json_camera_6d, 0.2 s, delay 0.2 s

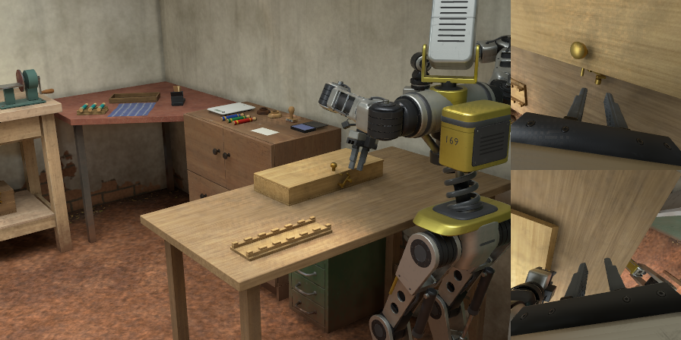R 567 -167 2269, 4 94 33, 94 8 -34, 31. L 355 -13 2304, -24 96 11, 77 12 63, 32. Base. Camera 833, -4 -95 -32
{"right": {"position": [0.567, -0.167, 2.269], "rotation": [0.343, -0.318, 0.884, 0.939, 0.077, -0.336], "gripper": 0.031}, "left": {"position": [0.355, -0.013, 2.304], "rotation": [-0.589, -0.237, 0.773, 0.771, 0.122, 0.625], "gripper": 0.032}, "base": [0.000, 0.000, 0.000]}

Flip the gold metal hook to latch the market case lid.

{"right": {"position": [0.567, -0.167, 2.268], "rotation": [0.342, -0.318, 0.884, 0.939, 0.078, -0.336], "gripper": 0.031}, "left": {"position": [0.353, -0.011, 2.307], "rotation": [-0.588, -0.243, 0.772, 0.771, 0.120, 0.625], "gripper": 0.032}, "base": [0.000, 0.000, 0.000]}
